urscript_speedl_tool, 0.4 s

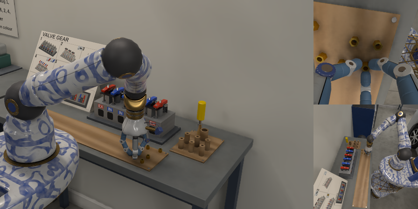R -51 722 1120, 0 100 0, -81 0 -58, 14, tips 0 -15 145, 12 7 145, -13 8 145. Base. Camera 737, 2 43 90, 100 -4 0

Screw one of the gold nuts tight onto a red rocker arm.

speedl(in_tool([0.000, 0.000, 0.000, 0.00, 0.00, 0.00]), a=5)
rq_move(255)
set_thumb([0.000, 0.009, 0.001])
set_index([-0.009, -0.007, 0.005])
set_middle([0.008, -0.005, 0.002])
set_base([0.000, 0.000, 0.000])
